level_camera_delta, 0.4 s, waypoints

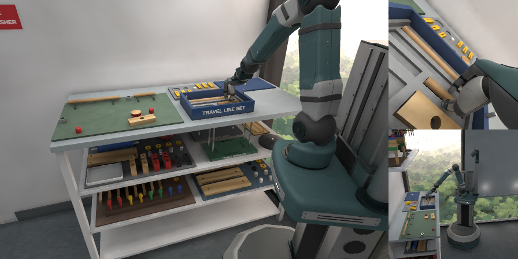R 167 428 1059, -2 100 6, -35 -7 93, 8, tips 16 31 124, 16 63 125, 6 45 62. Base. Camera 460, 0 49 87, 100 -1 0

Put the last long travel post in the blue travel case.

R504471500500501500502t499498501i500502500m500499509 B500500500
